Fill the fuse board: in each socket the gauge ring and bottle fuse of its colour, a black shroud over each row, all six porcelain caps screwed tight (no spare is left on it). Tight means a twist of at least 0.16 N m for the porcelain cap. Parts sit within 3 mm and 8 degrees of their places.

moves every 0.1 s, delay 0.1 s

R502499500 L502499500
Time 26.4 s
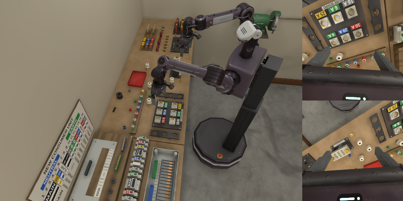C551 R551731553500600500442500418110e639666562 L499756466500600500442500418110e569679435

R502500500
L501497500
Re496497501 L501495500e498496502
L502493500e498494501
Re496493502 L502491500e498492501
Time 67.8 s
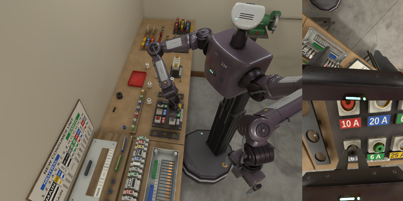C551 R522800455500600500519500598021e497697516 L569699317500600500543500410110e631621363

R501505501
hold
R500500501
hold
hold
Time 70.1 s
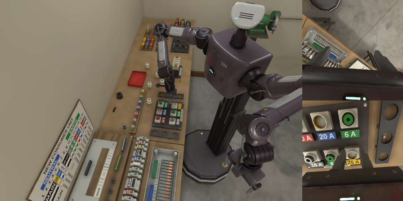C551 R521796498506600499519500598034e513686561 L569698317500600500543500410110e631621362

R500501556500500498500
R500501557499500497500
R500501557
R500501557500500498500
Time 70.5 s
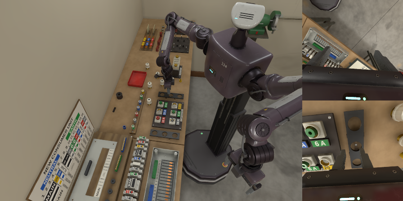C551 R520796519509600498519500598034e529682575 L569698317500600500543500410110e631621362

R501501556500500497500
R501501555500500497500e537493513
R500501556500500498500
R500501556500500498500
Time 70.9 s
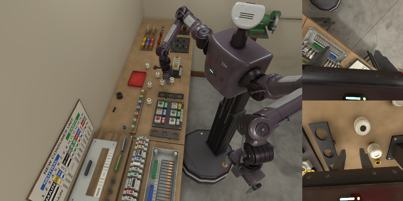C551 R519797544513599497519500598034e547678584 L569698317500600500543500410110e631621362

R501501556500500498500
R500501555499500498500
R500503556500500498500e505499501
R500506555500500498500e499502500
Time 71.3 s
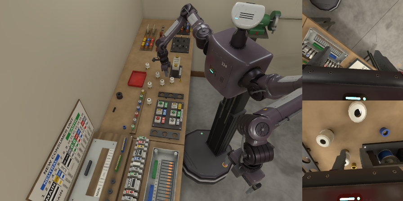C551 R518797568516599496519501598034e556675586 L569698318500600500543500410110e631621362

R501511549500499498500e489503498
R501515540
R500515527500500499500
R501512513
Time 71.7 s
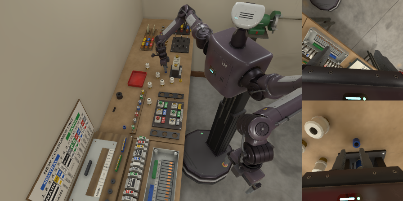C551 R518803588519598496518500598034e552676586 L569698318500600500543500410110e631621362

R501507503
hold
hold
hold
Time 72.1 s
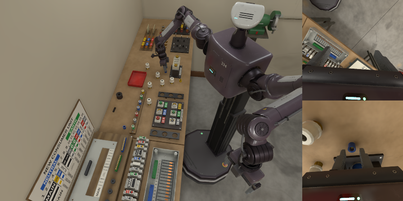C551 R518806590520598496518501598034e548677585 L569698318500600500543500409110e631621362

hold
hold
hold
R501499498
hold
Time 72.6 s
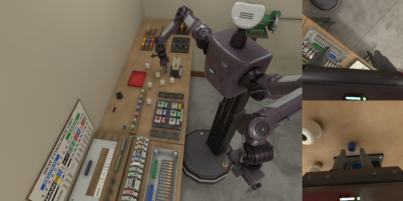C551 R518806590519598496519500598034e548677585 L569698318500600500543500410110e631621362

hold
R502500500
hold
hold
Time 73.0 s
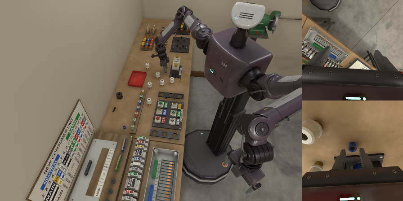C551 R518806590519598496519500598034e548677585 L569698318500600500543500410110e631621362

R501501500e495497498
R501503500
R501506500
R501508500500500500479
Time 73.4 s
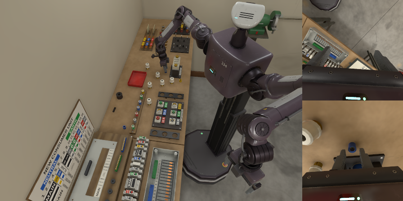C551 R518807590519598496518501598034e546677584 L569698318500600500543500410110e631621362

R502507500
R501504499
hold
R501500500
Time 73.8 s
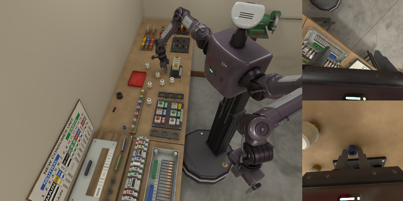C551 R518810590520598496518500598022e544678583 L569698318500600500543500410110e631621362

R501500500500500500490
R501500500500500500490
R501499500500500500490
R501496500
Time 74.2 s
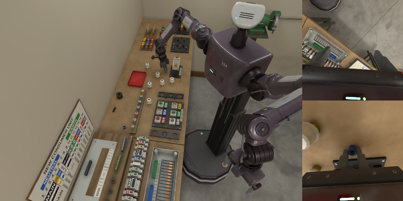C551 R518810590520598496518500598021e544678583 L569698318500600500543500410110e631621362

R501489499
R500477493e516488504
R499468486
R497467473
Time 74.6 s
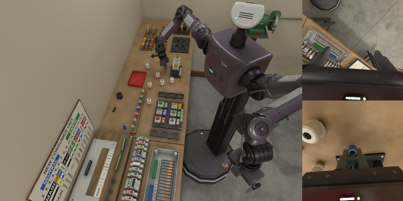C551 R517803588520598496518500598021e548675584 L569698318500600500543500410110e631621362

R494473460
R493482452
R492489449500500500500
R491494448
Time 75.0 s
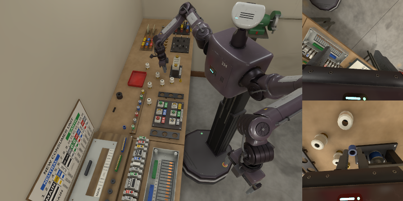C551 R514792567519598496518500598021e552672585 L569698318500600500543500410110e631621362

R491498449
R492500449
R492500448
R492500448
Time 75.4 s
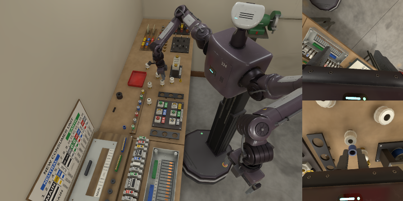C551 R511792547519598496518500598021e545675583 L569698318500600500543500409110e631621362

R492500448
R492500449
R492500449
R491500449e463512475
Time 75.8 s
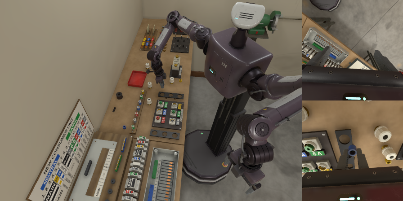C551 R508792524520598496518500598021e532681577 L569698317500600500543500410110e631621362

R492500450
R491500449
R492501449
R492502449
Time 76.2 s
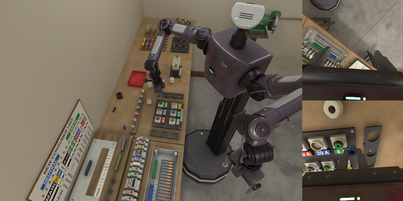C551 R504793501520598496518500598021e517686565 L569698317500600500543500410110e631621362

R492503451
R493506456
R495508464
R497508478
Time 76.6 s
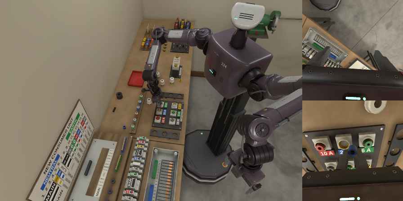C551 R501796479520598497518500598021e504693545 L569699317500600500543500410110e631621363

R499506491
R500503499
hold
hold
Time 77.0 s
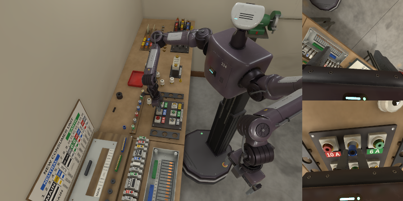C551 R500797476519598496518500598021e503695542 L569698317500600500543500410110e631621363

hold
hold
hold
hold
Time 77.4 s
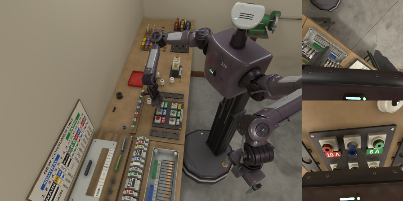C551 R500797476519598496518500598021e503695542 L569698317500600500543500410110e631621363

R501499502
hold
hold
hold
R500502501
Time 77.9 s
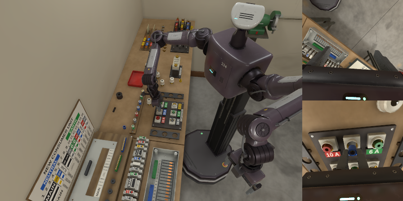C551 R500797477519598496518500598021e503694543 L569698317500600500543500410110e631621363

R500505501
R500508501
R501510501
R501509501
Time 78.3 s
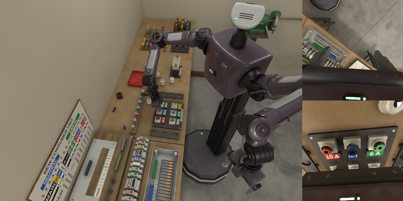C551 R500800477519598496518500598021e503695542 L569698317500600500543500410110e631621363

R501505501
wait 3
R500500501500500500513
hold
hold
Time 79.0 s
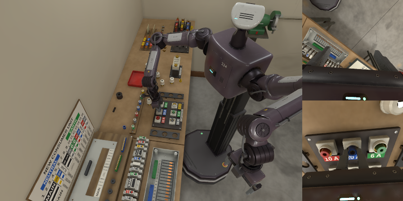C551 R500802477520598496518500598021e503697541 L569698317500600500543500410110e631621363

hold
hold
R501500501
hold
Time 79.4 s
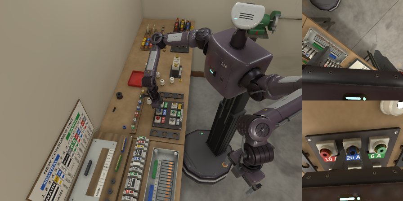C551 R500802477519598496518500598034e503697541 L569698317500600500543500410110e631621363

R501496501e498496498
R502491502
R505486508501502501500
R511485517502505501500
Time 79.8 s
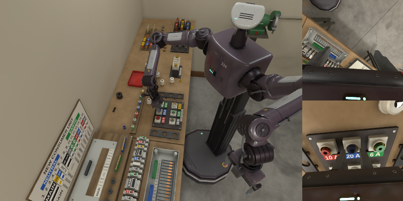C551 R500800477519598496519500598034e503695542 L569698317500600500543500410110e631621363

R518489530503508502500
R524495541504511503500
R528500546505513504500
R529502547506514504500
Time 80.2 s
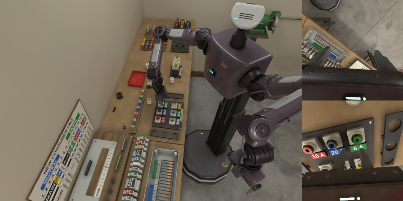C551 R508796491515599499532496595034e508692554 L569698317500600500543500410110e631621363

R528503546506515505500
R527503546505515505500
R527503546505515505500
R528504546505516506500
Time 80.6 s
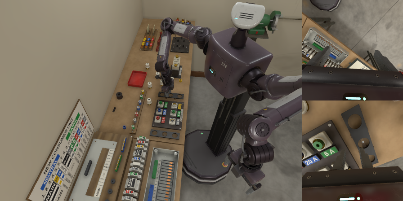C551 R521797515507600506556491582034e525686572 L569698317500600500543500410110e631621362

R528504546505516506500
R529503546504515506500
R528503546504515507500
R528504546504515507500e538477515
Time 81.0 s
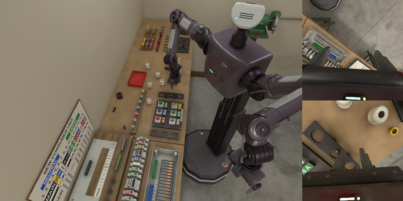C551 R531799532500599511573493568034e537680580 L569698318500600500543500410110e631621362

R528506545503514506500
R526507543502513506500
R524509540502511505500e511484501
R519510532502508505500e496492498
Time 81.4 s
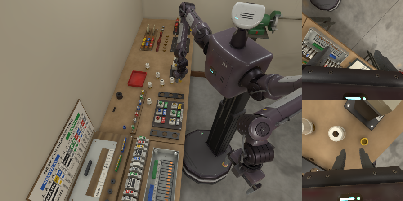C551 R543802552494599516586497551034e552669585 L569698318500600500543500410110e631621362

R511509520501505503500e489499497
R505507508500503502500e490503498
hold
hold
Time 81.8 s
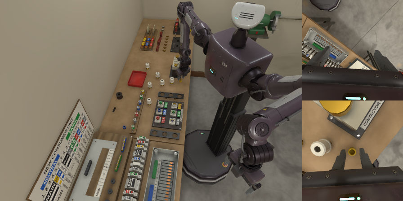C551 R547805560491598518589500545034e549668584 L569698317500600500543500410110e630621362

hold
R501500500
hold
R500501500
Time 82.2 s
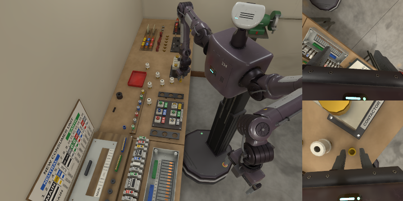C551 R547805560491598518589500545034e549668584 L569698318500600500543500410110e631621362

R500502499
R500505499
R500509500
R501509500500500500479
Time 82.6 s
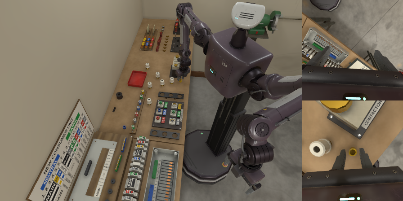C551 R546808559491598518589500545034e546671584 L569698317500600500543500410110e631621362

R502506500
hold
hold
R501500500500500500472
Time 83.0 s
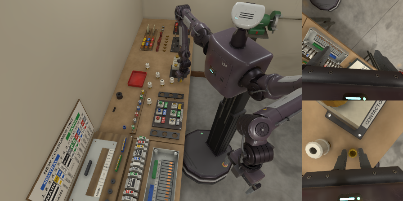C551 R546810559491598518589500545022e545672583 L569698318500600500543500410110e631621362

hold
hold
R501496500
R500492498
R497487488
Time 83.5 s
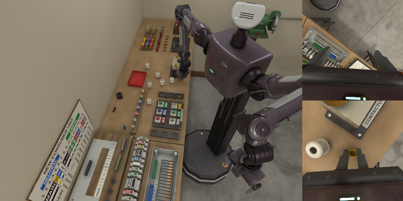C551 R546809559491598518589500545020e545672583 L569698318500600500543500410110e631621362

R493484474
R490485462
R488488455
R487490452
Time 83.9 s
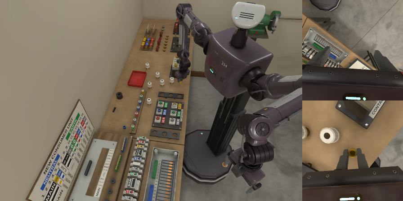C551 R544803549491598518589500545020e546671584 L569698318500600500543500410110e631621362

R487491452
R487491452
R487492452
R487492454
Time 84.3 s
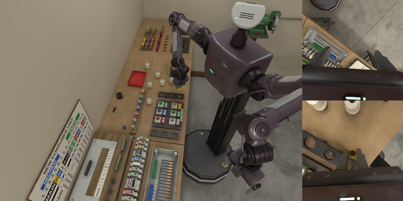C551 R538799527491598517589501545020e532685577 L569698317500600500543500410110e631621362

R487492454
R488494453e456527446
R488496453e457515441
R489499459e464502444
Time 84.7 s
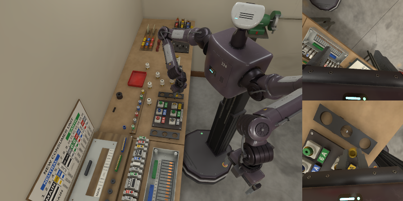C551 R532796505491598517589500545020e513699557 L569698317500600500543500410110e631621362

R492502466e473496453
R495504479e484495470
R498505491e493497486
Re498499495
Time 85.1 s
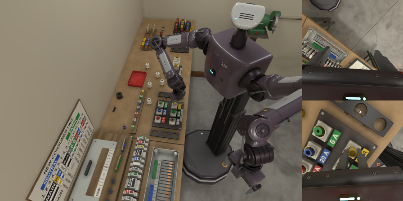C551 R528797489491598518589500545020e502699535 L569699317500600500543500410110e631621362

hold
hold
hold
R500502501e499498499
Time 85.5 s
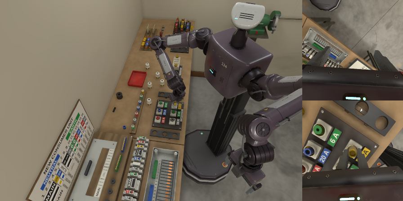C551 R528797490491598518589500545020e501699535 L569698317500600500543500410110e631621362

R500505501e498497497
R500508501e498499496
R501510502e498500496
R501509502e499501497
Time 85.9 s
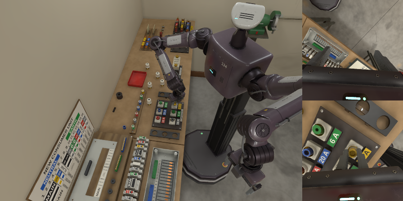C551 R528800489491598518589500545020e501699533 L569699317500600500543500409110e631621362

R501505501e499500498
R501502501
hold
hold
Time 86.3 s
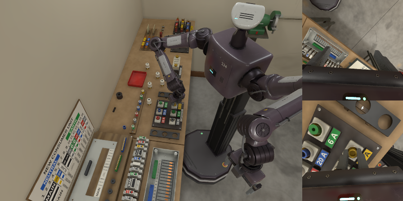C551 R528802490491598518589500545020e501699533 L569698317500600500543500410110e631621362

R501500501500500500514
hold
hold
hold
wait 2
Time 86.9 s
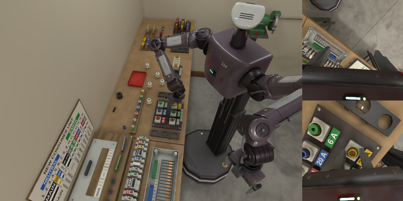C551 R528802490491598518589500545034e501699533 L569698317500600500543500410110e631621362

R500499501
R500495501
R499491501
R490486501499496499500
R478483500499492498500
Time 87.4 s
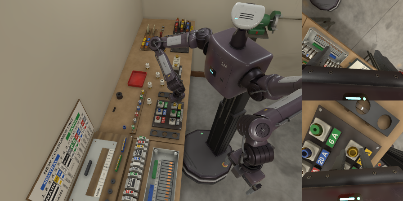C551 R527800490491598518589500546034e500696535 L569698317500600500543500410110e631621362

R464486499498487497500
R454492499498483496500
R452495499498482495500
R453496498497482496500e501485507
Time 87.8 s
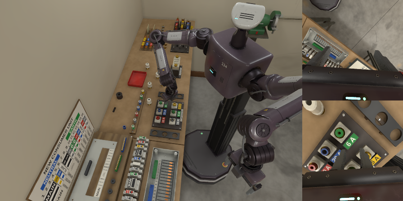C551 R510795488493599514577497564034e502689542 L569698317500600500543500410110e631621362

R454498498497481496500e500489505
R455498498497480497500e499492500
R456498498497481497500
R455499499497481497500
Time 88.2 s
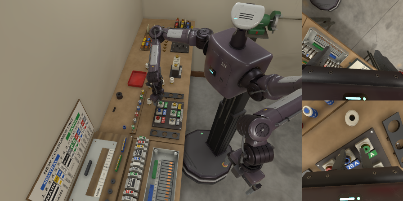C551 R492794487496600509559495581034e502685543 L569698317500600500543500410110e631621363

R454500498496481498500
R453501498496481498500
R456504499497483498500
R462507498497486499500
